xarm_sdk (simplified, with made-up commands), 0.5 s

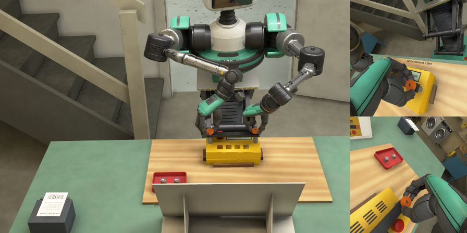R 534 -82 130, 1 1 -100, 33 -94 -1, 18, tips 15 30 124, 24 63 125, 6 62 124, -10 43 56, -22 42 51. L 536 88 131, -1 -1 -100, 69 72 -1, 18, tips 13 -31 124, 24 -62 125, 7 -64 125, -10 -43 56, -22 -41 51. Base. Camera 2077 -64 1151, -85 -8 -53, -6 100 -6
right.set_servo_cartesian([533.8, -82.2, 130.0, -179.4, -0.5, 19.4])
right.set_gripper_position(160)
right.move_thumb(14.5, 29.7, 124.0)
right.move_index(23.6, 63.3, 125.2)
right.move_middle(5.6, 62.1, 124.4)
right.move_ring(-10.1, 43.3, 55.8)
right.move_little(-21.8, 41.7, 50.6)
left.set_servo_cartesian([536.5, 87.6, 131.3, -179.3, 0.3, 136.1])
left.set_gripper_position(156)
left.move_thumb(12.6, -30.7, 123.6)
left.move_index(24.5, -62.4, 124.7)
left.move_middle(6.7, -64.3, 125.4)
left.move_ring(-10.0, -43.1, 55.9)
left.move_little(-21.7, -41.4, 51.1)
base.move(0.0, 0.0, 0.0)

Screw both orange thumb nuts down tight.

right.set_servo_cartesian([533.9, -81.7, 130.8, -179.4, -0.4, 51.1])
right.set_gripper_position(209)
right.move_thumb(14.4, 27.0, 124.2)
right.move_index(23.9, 66.5, 125.5)
right.move_middle(5.6, 65.2, 124.9)
right.move_ring(-10.4, 42.7, 56.1)
right.move_little(-21.3, 41.7, 50.6)
left.set_servo_cartesian([537.8, 88.2, 132.4, -179.8, 0.0, 167.5])
left.set_gripper_position(207)
left.move_thumb(12.5, -27.6, 123.9)
left.move_index(24.4, -65.8, 124.9)
left.move_middle(6.3, -66.9, 125.6)
left.move_ring(-10.2, -43.4, 55.6)
left.move_little(-21.2, -41.0, 51.4)
base.move(0.1, 0.0, 0.0)
